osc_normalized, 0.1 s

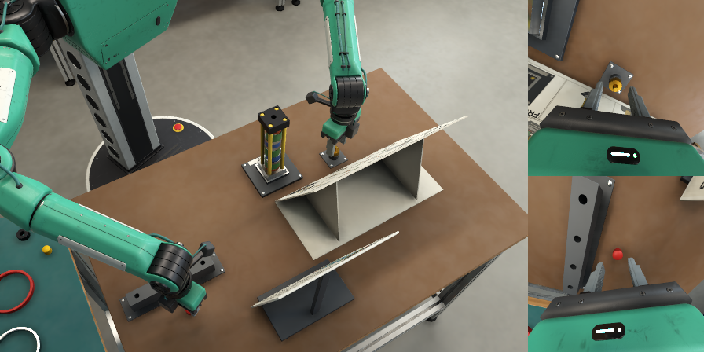R 704 -401 55, 0 0 -100, 98 18 0, 44. L 697 183 55, 0 0 -100, -1 100 0, 48. Camera 1061 -548 1080, -36 42 -83, 76 65 0

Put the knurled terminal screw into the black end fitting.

[0.000, 0.000, 0.000, 0.000, 0.000, 0.000, 0.19, 0.000, 0.001, -0.031, 0.000, 0.000, 0.000, 0.13]
